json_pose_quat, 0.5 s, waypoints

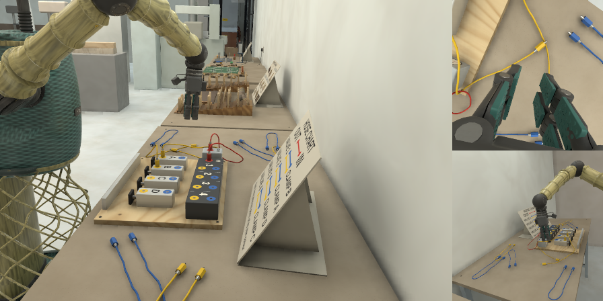R 628 23 162, -8 -3 -100, -18 98 -1, 30. Base. Camera 747 -1374 501, 1 94 -33, 100 -1 3
{"arm": {"position": [0.628, 0.023, 0.162], "rotation": [0.042, 0.089, -0.995, 0.011], "gripper": 0.030}, "base": [0.000, 0.000, 0.000]}

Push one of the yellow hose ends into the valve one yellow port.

{"arm": {"position": [0.611, 0.083, 0.066], "rotation": [0.030, 0.204, -0.979, 0.008], "gripper": 0.054}}
